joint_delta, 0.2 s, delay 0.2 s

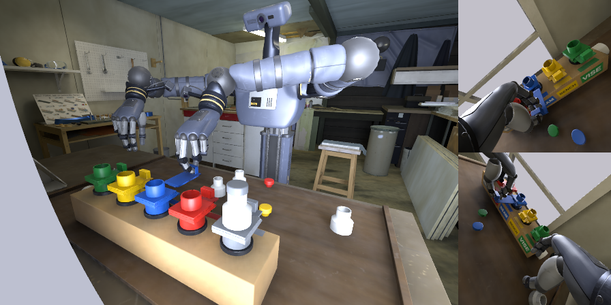R joints 84 55 -80 101 75 -60 21, 591 -208 160, 1 1 -100, 88 48 1, 52, tips 15 13 124, 24 80 126, 7 80 126, -10 40 66, -21 39 59. L joints 99 21 -102 91 59 -70 80, 621 31 145, 3 0 -100, -100 -1 -3, 7, tips 15 -34 124, 24 -55 125, 6 -56 125, -10 -43 56, -22 -42 51. Torso joints 661. Base. Camera 972 344 321, -82 -49 -29, -51 86 0

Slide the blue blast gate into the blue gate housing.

R500500500500500500500501t500499500i500500500m500500500r500500500l500501499 L488489500480491492529493t502483494i498509497m499507497r500501500l501500500 B500500500
